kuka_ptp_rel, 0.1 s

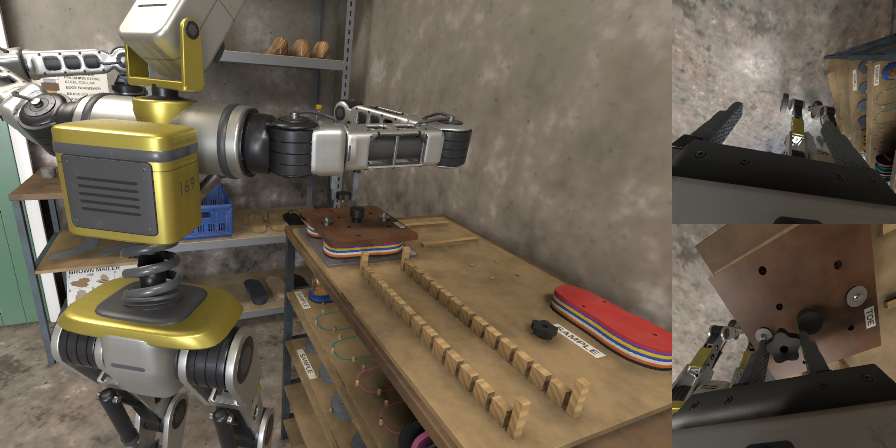R joints 94 67 -87 118 94 -95 -147, 379 -277 152, 1 0 -100, 32 -95 0, 42. L joints 130 68 -110 124 -68 97 -125, 331 269 235, 0 0 -100, 0 -100 0, 110. Torso joints 429. Base. Camera -613 -384 439, 93 11 -35, 15 -99 7

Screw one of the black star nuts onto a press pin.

R: PTP_REL {A1 -0.85, A2 -0.83, A3 -0.23, A4 1.98, A5 -0.82, A6 0.75, A7 -0.52}
R: GRIP(32.0)
